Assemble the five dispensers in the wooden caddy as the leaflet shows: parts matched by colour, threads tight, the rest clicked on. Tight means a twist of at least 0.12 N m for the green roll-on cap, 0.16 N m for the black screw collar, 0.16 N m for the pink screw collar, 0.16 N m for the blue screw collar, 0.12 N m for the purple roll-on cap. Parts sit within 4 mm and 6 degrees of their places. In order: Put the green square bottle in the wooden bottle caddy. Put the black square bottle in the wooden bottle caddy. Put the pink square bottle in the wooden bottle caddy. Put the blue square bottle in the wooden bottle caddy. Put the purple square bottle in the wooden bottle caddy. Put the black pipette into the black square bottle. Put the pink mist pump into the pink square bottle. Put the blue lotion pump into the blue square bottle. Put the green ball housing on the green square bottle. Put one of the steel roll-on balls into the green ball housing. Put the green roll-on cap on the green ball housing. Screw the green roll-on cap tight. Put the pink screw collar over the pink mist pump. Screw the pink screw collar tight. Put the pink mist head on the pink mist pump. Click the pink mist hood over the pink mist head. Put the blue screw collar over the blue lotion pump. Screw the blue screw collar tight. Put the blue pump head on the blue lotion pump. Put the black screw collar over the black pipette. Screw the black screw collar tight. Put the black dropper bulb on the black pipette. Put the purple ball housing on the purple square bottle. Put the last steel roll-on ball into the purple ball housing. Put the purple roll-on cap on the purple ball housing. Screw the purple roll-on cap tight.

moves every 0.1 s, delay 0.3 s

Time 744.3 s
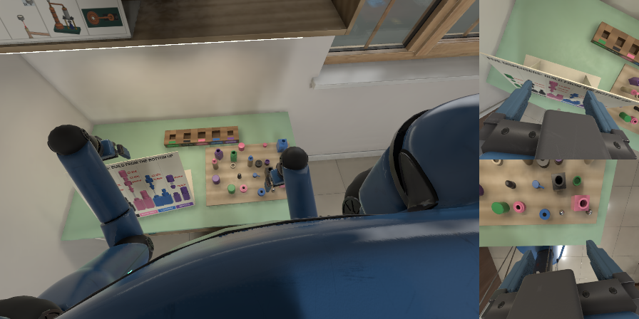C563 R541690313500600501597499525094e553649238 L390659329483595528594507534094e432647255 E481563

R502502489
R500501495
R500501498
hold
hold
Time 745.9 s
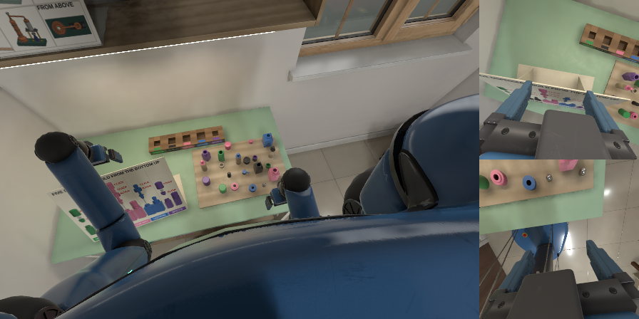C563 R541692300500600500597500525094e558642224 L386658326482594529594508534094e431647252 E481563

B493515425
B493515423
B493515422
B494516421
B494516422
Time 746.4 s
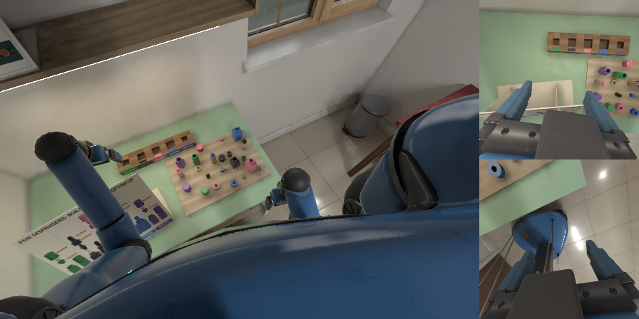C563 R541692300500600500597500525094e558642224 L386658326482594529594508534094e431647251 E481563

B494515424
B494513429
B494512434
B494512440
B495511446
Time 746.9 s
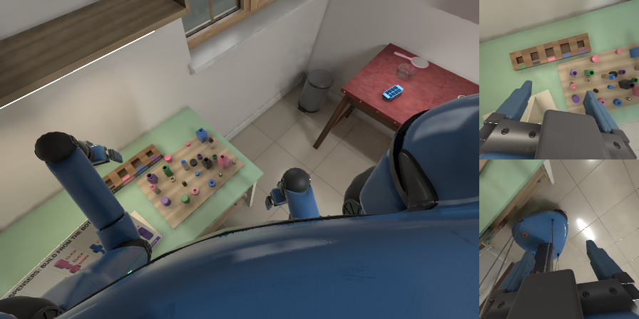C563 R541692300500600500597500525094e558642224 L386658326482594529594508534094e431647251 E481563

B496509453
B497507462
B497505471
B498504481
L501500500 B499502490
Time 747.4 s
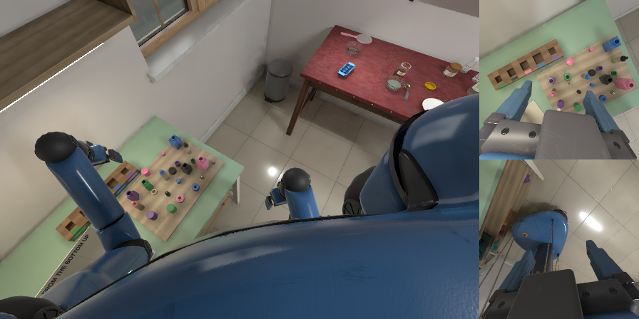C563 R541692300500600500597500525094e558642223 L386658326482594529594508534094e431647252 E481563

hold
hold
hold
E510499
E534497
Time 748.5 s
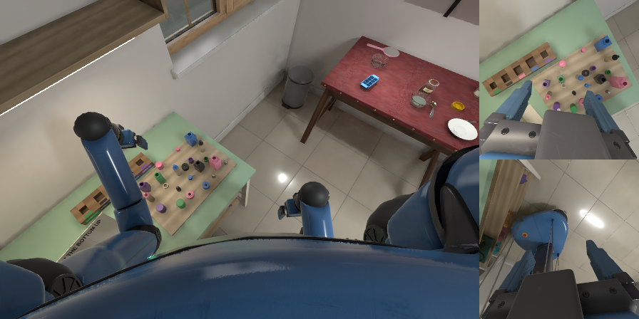C562 R556693288500600500600500501094e553642209 L411659351489594533599508511094e438648268 E494562

E559496
hold
hold
hold
hold
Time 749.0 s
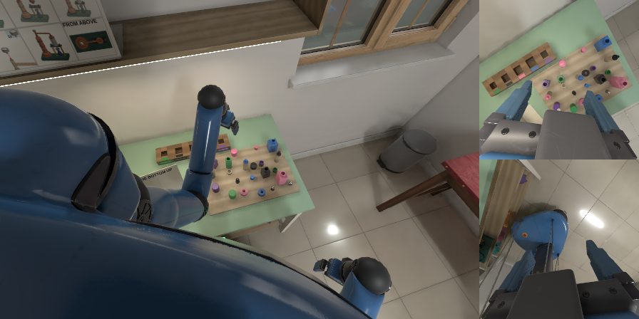C560 R577693249500600500584500446094e531643184 L491659381509594533588508454094e468648297 E528559

hold
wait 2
R500504500e500504500 L500504500e500504500
R500512500e500512500 L500512500e500512500
R500519500e500519500 L500519500e500519499
R500524500e500521500 L500524500e499521498
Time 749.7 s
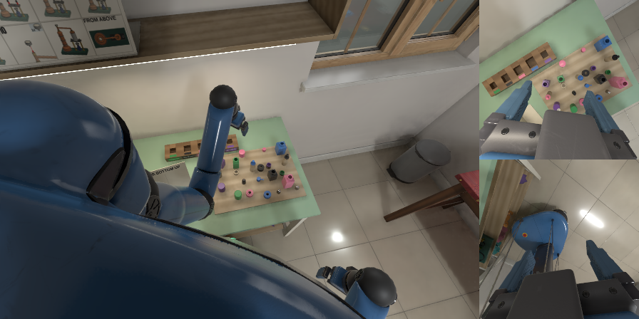C560 R578694246500600500582500443094e529643183 L497659381510594533587508451094e470648298 E530559

R500524500e499520499 L500525500e499521498
R500522500e500520500 L500522500e500520499
R500520500e500520500 L500519500e500520500
R500518500e500520500 L500517500e500520501
R500512500e500520500 L500512500e501519504
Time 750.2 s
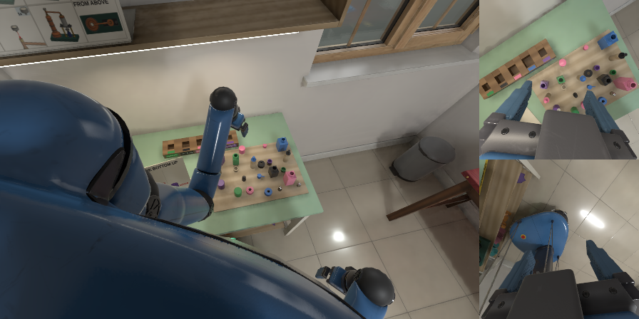C560 R578695246500600500582500443094e529642183 L497661381510594533587508451094e470648297 E530559

R500505500 L500505500
hold
hold
hold
hold
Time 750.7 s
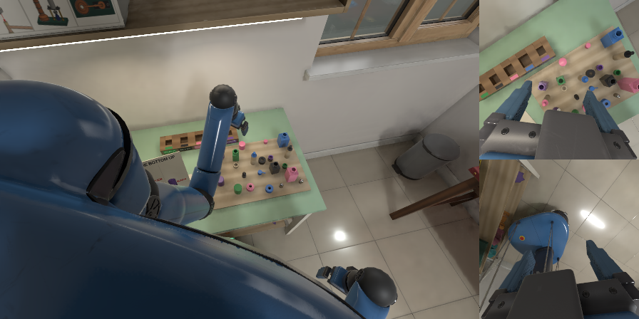C560 R578693246500600500582500443094e529643183 L497659381510594533587508451094e470648298 E530559

L500509500498498500500
L501519500496494499500
L501531501492489499500
L501539500489484499460
L501542500488481499460
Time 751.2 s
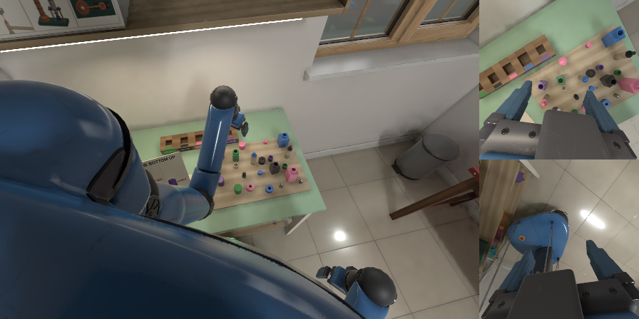C560 R578694246500600500582500443094e529643183 L497663381510595530589506454094e470649298 E530559

L501542499487480500460
L500540499488481501500
L500538500489482502500
L500531500492486502463
L501523500495491501500
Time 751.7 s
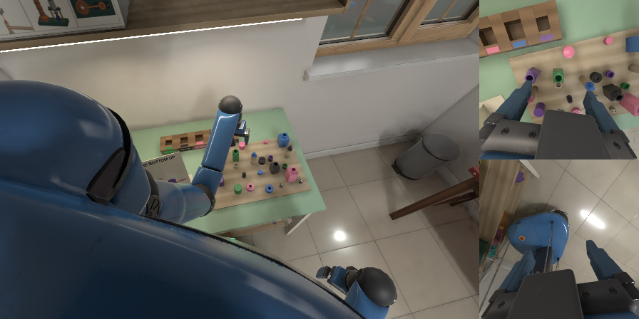C560 R578694246500600500582500443094e529643183 L497684381504599512599498484087e471648300 E530559

L501514499497495500500
L500506499499498500500
L499502500
hold
L500500500
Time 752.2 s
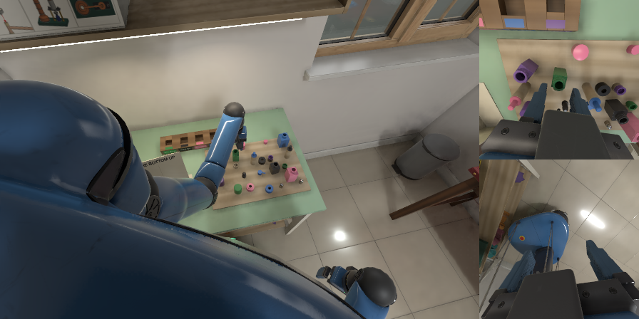C560 R578694246500600500582500443094e529643183 L498698381500600500600500503043e473645305 E530559

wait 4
L501499500
hold
hold
hold
L500507500
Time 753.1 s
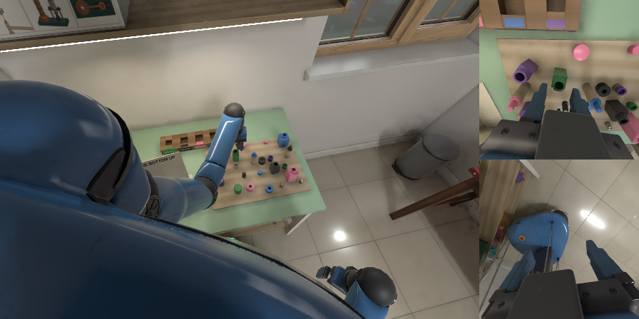C560 R578694246500600500582500443094e529643183 L498698381500600500600500503043e473645305 E530559

L500516500
L500522500
L500524500
L500521500
L500515500
L500508500
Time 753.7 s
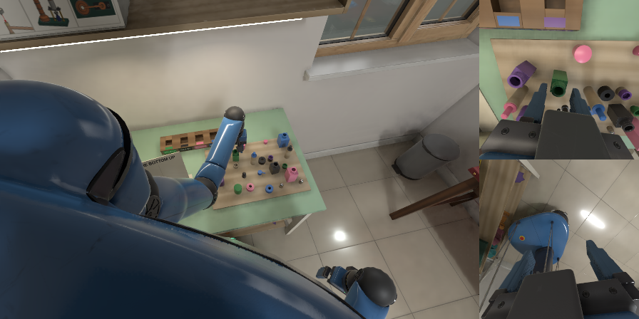C560 R578694246500600500582500443094e529643183 L498704381500600500600500503043e473645305 E530559

L500504500
L500502500500499500500
hold
hold
L500499500500500500482
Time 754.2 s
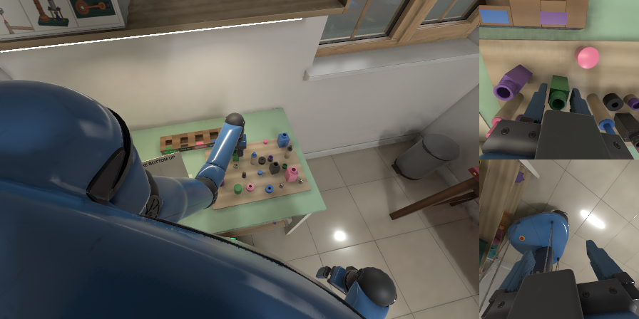C560 R578694246500600500582500442094e529643183 L498712381500600500600500503043e473645306 E530559

hold
hold
hold
hold
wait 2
L500500500500500500491
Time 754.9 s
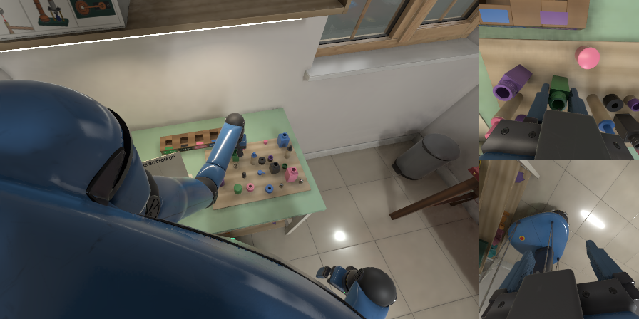C560 R578694246500600500582500443094e529643183 L498712381500600500600500504031e473645306 E530559

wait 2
L499490500
L498479500
L492466501500499500500
L484458503
L472461507500498500500
L460468510
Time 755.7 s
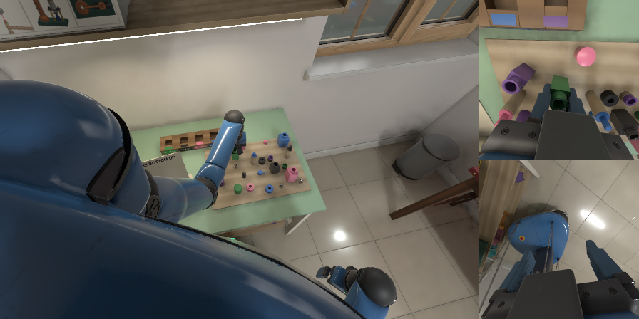C560 R578694246500600500582500442094e529643183 L497705381500600500600500504031e473645305 E530559

L453479511499498500500
L449489512499497501500
L448497513500497501500
L448501513500497500500
L448505511500497500500
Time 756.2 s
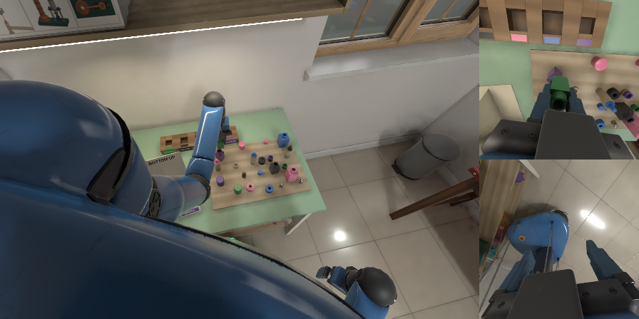C560 R578694246500600500582500443094e529643183 L477688386501600500600499508031e467645308 E530559

L449507512501498501500
L449509512501498501500
L448509512500497501500
L449509512500497500500
L449509512501498500500
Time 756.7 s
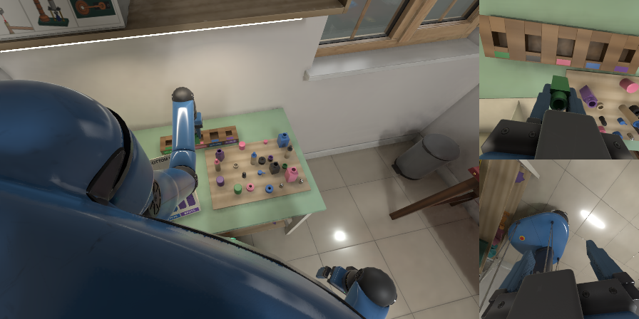C560 R578694246500600500582500442094e529643183 L448691393500600500599500513031e458642314 E530559

L451509511501498501500
L455510511
L466513508500499500500
L477515506
L488512503
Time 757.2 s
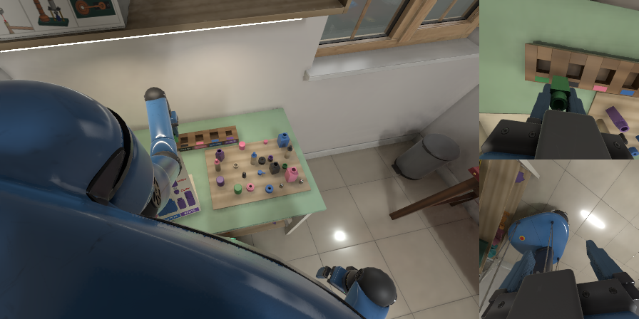C560 R578694246500600500582500442094e529643183 L420696399500600500598500518031e446635322 E530559

L496506501
L500502500
hold
hold
hold
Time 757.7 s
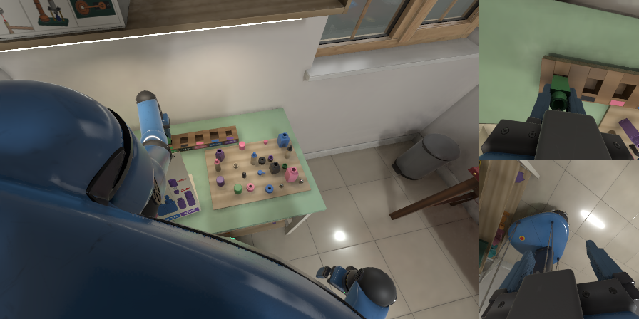C560 R578694246500600500582500442094e529643183 L411702401500600500598500518031e439629328 E530559

L500500500500499500500
L501502500
L501504499
L501504499
L501505499
L500505500
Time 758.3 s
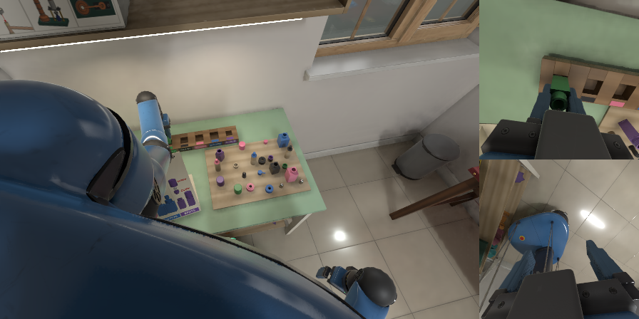C560 R578694246500600500582500443094e529643183 L411703402500600500598500519031e439629328 E530559

L500505500
L500505500
L500505500
L500505500
L500505499
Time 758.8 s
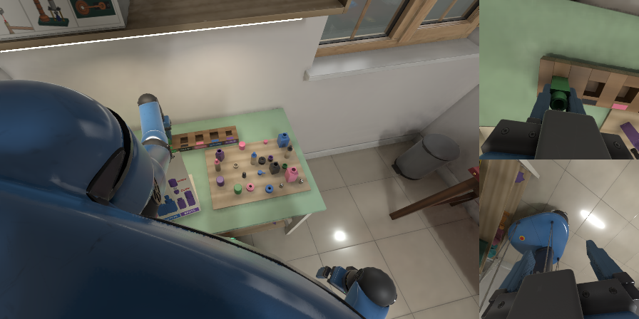C560 R578694246500600500582500442094e529643183 L412706401500600500598500519031e439628329 E530559

L500505500
L500505500
L500505500
L500503500
L500501500
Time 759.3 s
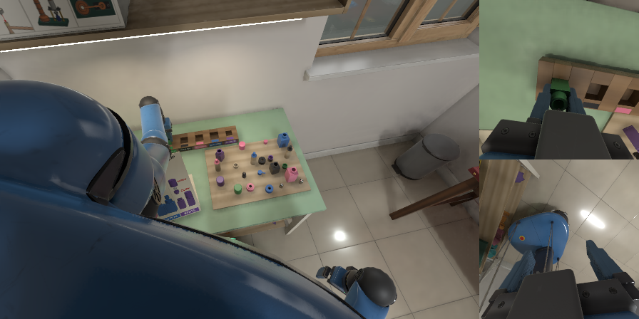C560 R578694246500600500582500443094e529643183 L412709401500600500598500519031e439627330 E530559

hold
hold
L500501499500500500514
L500501499500500500510
hold
hold
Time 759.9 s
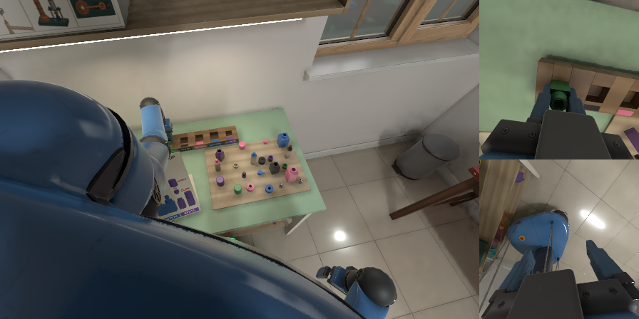C560 R578694246500600500582500443094e529643183 L412710402500600500598500519031e439627331 E530559

hold
hold
hold
hold
hold
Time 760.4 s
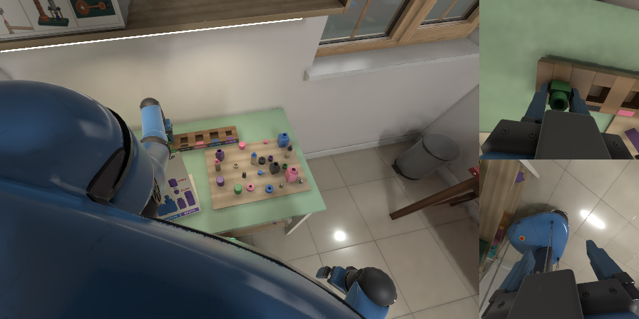C560 R578694246500600500582500442094e529643183 L412711401500600500598500519041e439627330 E530559

hold
L500500501
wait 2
L500490500
L501479500500500500508
L504470499
L509465497501500501500
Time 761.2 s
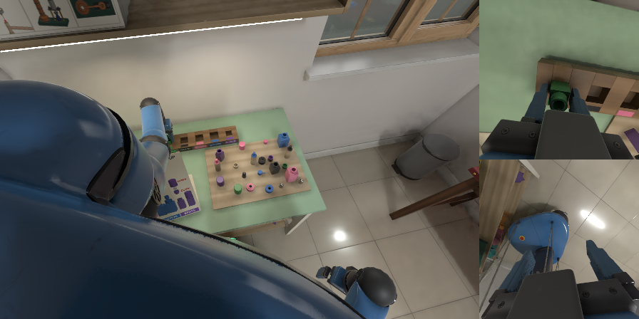C560 R578694246500600500582500442094e529643183 L412710401500600500598500519041e439626331 E530559

L521468493
L534476488501499500500
L543488485502499500500
L548496483502499501500
L550501482502498501500
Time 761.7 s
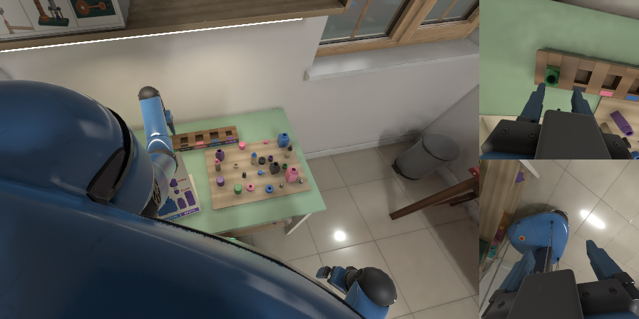C560 R578694246500600500582500442094e530643183 L418694399499600502598501519049e443634324 E530559

L549503482502498500500
L549504482502499500500
L549503482502499500500
L549503482502498500500
L549503483502498501500
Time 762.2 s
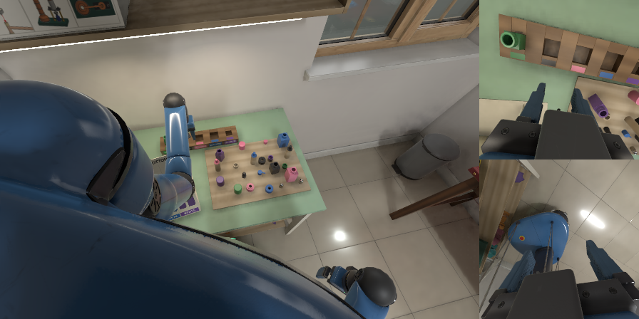C560 R578694246500600500582500443094e529643183 L445692390498600507597501522049e455644309 E530559

L549503483503499501500
L549503482503499500500
L549503482503498500500
L549503483503498500500
L549503483502499500500
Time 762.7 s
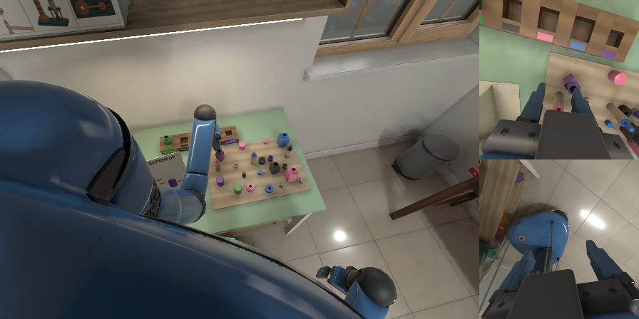C560 R578694246500600500582500443094e529643183 L472694380495599512597502525049e464649296 E530559

L549502483502499500500
L549502483502499500500
L549503483502499500500
L547503483502499500500
L543503484502499500500
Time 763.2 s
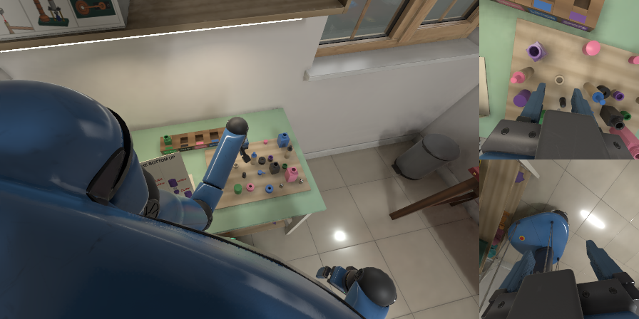C560 R578694246500600500582500443094e529643183 L500695370494598517596501528049e470651289 E530559

L535503488
L526504491
L515505495
L507504498
L502502499501500500500
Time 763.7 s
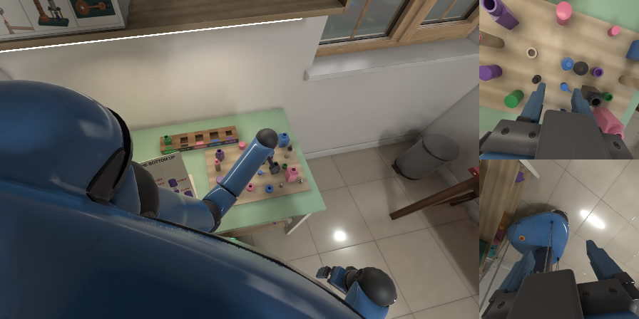C560 R578694246500600500582500443094e529643183 L522697362493598520595501530049e476650289 E530559

hold
hold
hold
hold
hold
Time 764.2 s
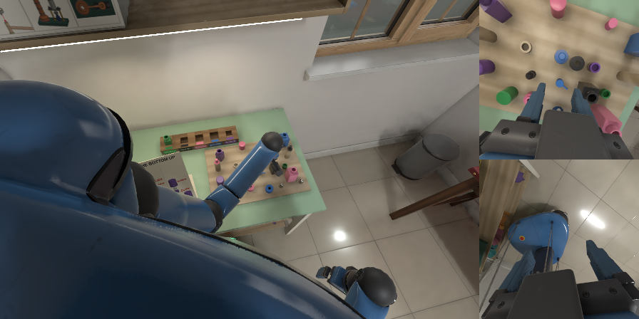C560 R578694246500600500582500442094e529643183 L525699361493598520595501530049e478650289 E530559

B503497499
B510490498
R501500500 B519480498
B525473497
B527472497
B522477497
B514486498
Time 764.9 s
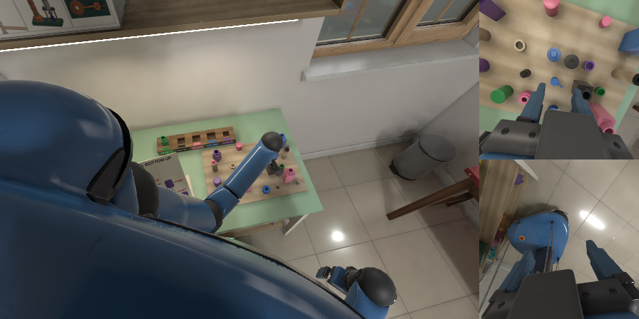C560 R579693246501600500582499443094e532643184 L527698361494598520595500530049e480650290 E530559

hold
hold
hold
hold
hold
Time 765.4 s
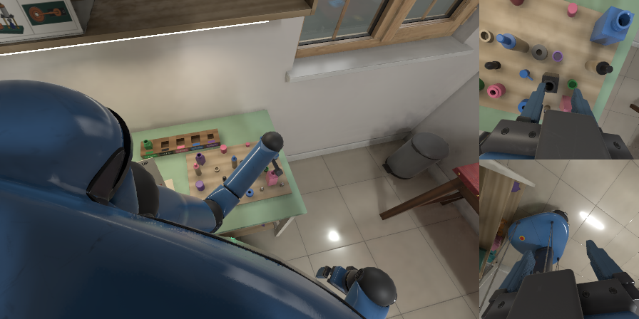C560 R577694246499600500582500442094e527643183 L524699361492598520595501530049e475650289 E530559

hold
hold
hold
hold
hold
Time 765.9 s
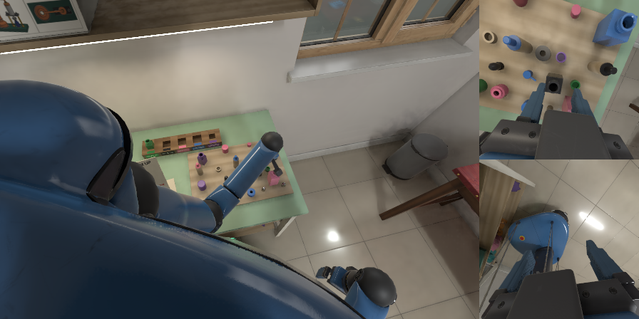C560 R577694246500600500582500443094e528643183 L525699361493598520595501530049e477650289 E530559

L496497499
L493494499500499500500
L493499499500498499500
L494504499
L497504499
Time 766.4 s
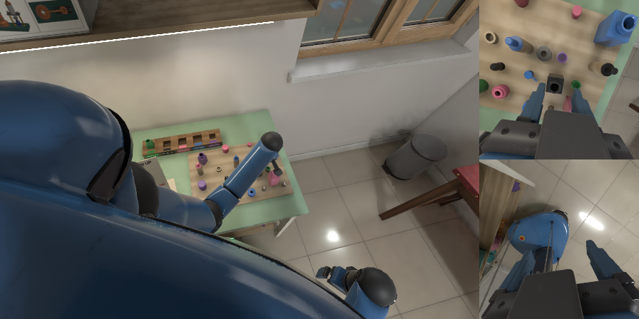C560 R578694246500600500582500442094e529643183 L524698361493598520595501530049e477650288 E530559

L499501500
hold
hold
L501507501
L502516502499500500500
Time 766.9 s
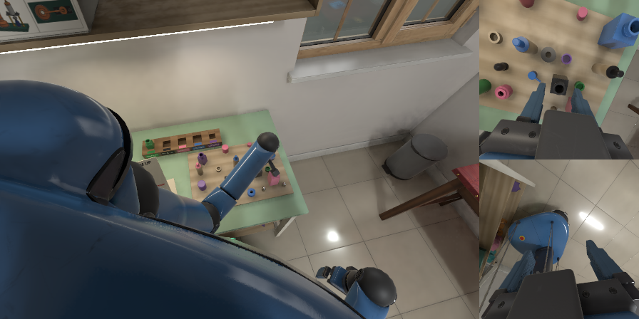C560 R578694246500600500582500442094e530643183 L522699360494598520595500531049e476651287 E530559

L501522501
L500524500
L500520499
L500514500
L500508500
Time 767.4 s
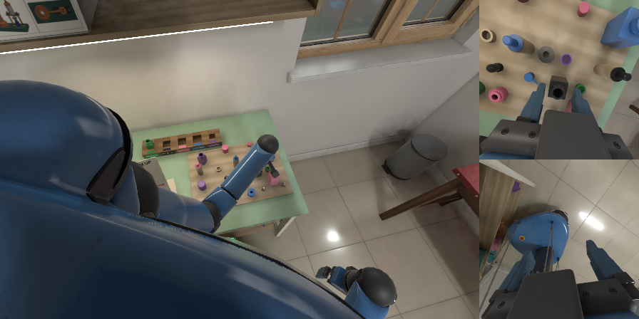C560 R578694246500600500582500443094e529643183 L523705361494598519595500531049e476650288 E530559

L500504500
L500502500
hold
hold
L500499500500500500483
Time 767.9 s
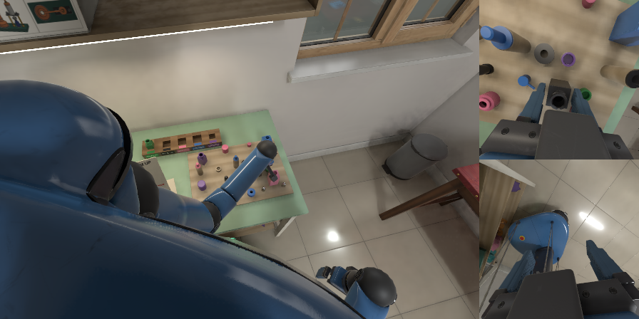C560 R578694246500600500582500443094e529643183 L523712361494598519595500531049e476650288 E530559

hold
hold
hold
hold
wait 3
L499491500500499500492
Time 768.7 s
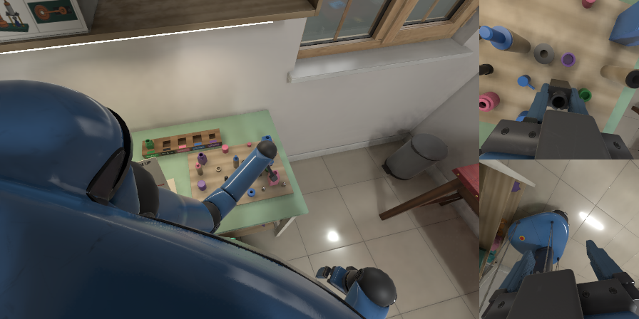C560 R578694246500600500582500442094e529643183 L523712361494598519595500531037e476650288 E530559

L498479500500497500500
L494466502500493500500
L488458504499490499500
L478458507498488499500
L468462511498486499500
L459472514499484500500
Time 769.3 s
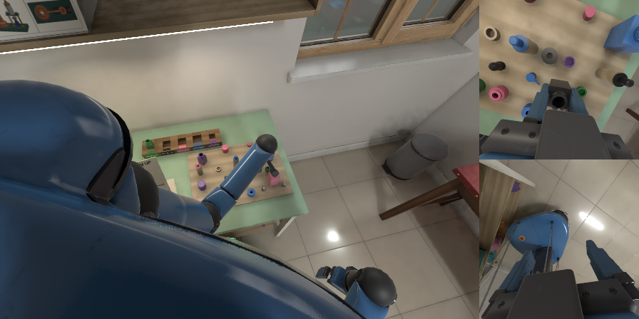C560 R578694246500600500582500443094e529643183 L521701361493598519592499538037e476650288 E530559

L453482515499483500500
L451490516499483500500
L450496517499483500500
L450501517499482500500
L450504516499481500500
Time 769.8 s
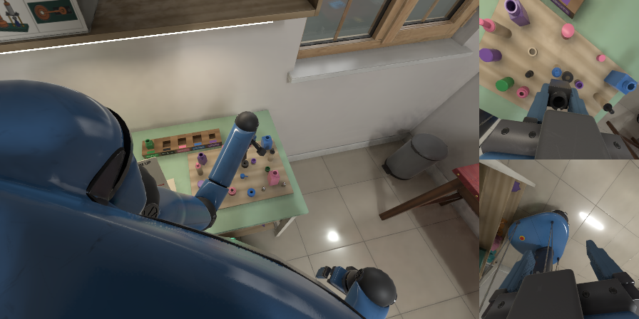C560 R578694246500600500582500442094e529643183 L500685368491599514578499563037e473650291 E530559

L450506516499481501500
L450509517500481501500
L450510517500481501500
L450510517500481501500
L451510516500481502500
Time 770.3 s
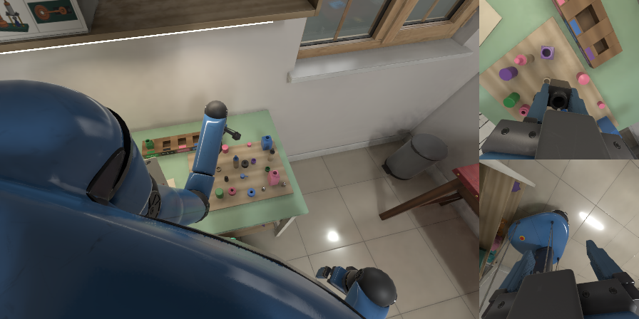C560 R578694246500600500582500442094e529643183 L472687377487599507551500586037e467649296 E530559

L451510516500482502500
L451510516501482502500
L451510517501483502500
L451510517501484502500
L451510517501485502500
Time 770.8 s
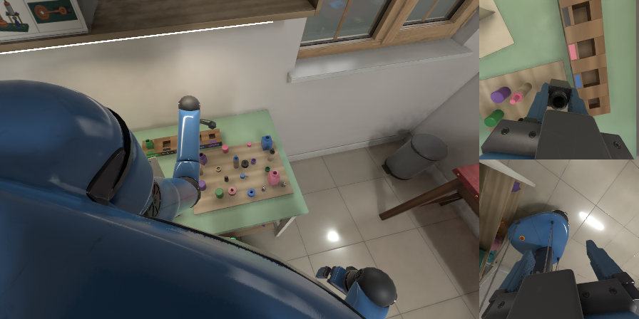C560 R578694246500600500582500442094e529643183 L445693387483599501517502599037e460646306 E530559

L453510516501487502500
L457510515501489502500
L465509512501491502500
L475508508501494501500
L486506505500497501500
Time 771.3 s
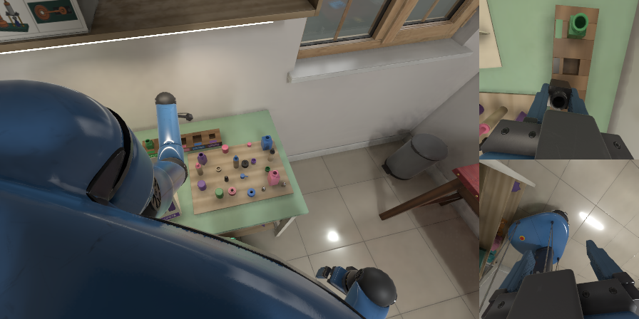C560 R578694246500600500582500443094e529643183 L418699396481598497488501599037e450638319 E530559

L494504503
L498502501501499500500
hold
L501500500500500500500
hold
